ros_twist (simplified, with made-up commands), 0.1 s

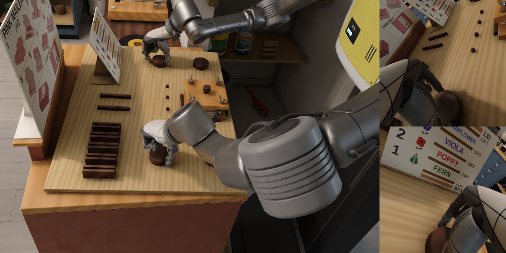R 608 -394 26, -2 1 -100, 94 -34 -3, 42, tips 10 -3 133, 18 63 132, 7 49 68, -11 47 60. L 569 67 33, 0 0 -100, -70 72 0, 36, tips 12 -12 134, 18 -81 135, 7 -49 67, -11 -46 60. Base. Camera 580 687 735, -10 -72 -69, -99 3 11

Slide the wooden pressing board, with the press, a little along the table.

right_twist: {linear: {x: 0.026, y: -0.009, z: 0.009}, angular: {x: 0.00, y: 0.00, z: 0.00}}
right_gripper: {position: 0.026}
right_thumb: {thumb_x: 0.000, thumb_y: 0.000, thumb_z: 0.000}
right_index: {index_x: 0.000, index_y: 0.000, index_z: 0.000}
right_middle: {middle_x: 0.000, middle_y: 0.000, middle_z: 0.000}
right_ring: {ring_x: 0.000, ring_y: 0.000, ring_z: 0.000}
left_twist: {linear: {x: 0.010, y: -0.009, z: 0.000}, angular: {x: 0.00, y: 0.00, z: 0.00}}
left_gripper: {position: 0.022}
left_thumb: {thumb_x: 0.000, thumb_y: 0.000, thumb_z: 0.000}
left_index: {index_x: 0.000, index_y: 0.000, index_z: 0.000}
left_middle: {middle_x: 0.000, middle_y: 0.000, middle_z: 0.000}
left_ring: {ring_x: 0.000, ring_y: 0.000, ring_z: 0.000}
cmd_vel: {linear: {x: 0.000, y: 0.000}, angular: {z: 0.00}}
